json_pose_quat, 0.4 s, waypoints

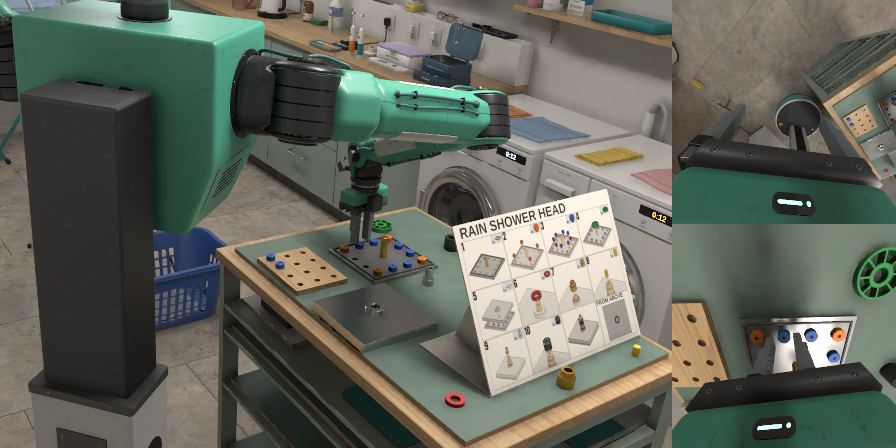R 598 -250 51, 0 0 -100, 85 -52 0, 27. L 610 294 406, 0 0 -100, 0 -100 0, 110. Base. Camera -1070 -595 837, 89 22 -41, 27 -96 7
{"right": {"position": [0.598, -0.250, 0.051], "rotation": [0.001, -0.872, -0.489, 0.002], "gripper": 0.027}, "left": {"position": [0.610, 0.294, 0.406], "rotation": [0.000, 1.000, 0.001, -0.001], "gripper": 0.110}, "base": [0.000, 0.000, 0.000]}

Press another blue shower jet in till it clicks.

{"right": {"position": [0.597, -0.250, 0.049], "gripper": 0.009}, "left": {"position": [0.609, 0.294, 0.406]}}
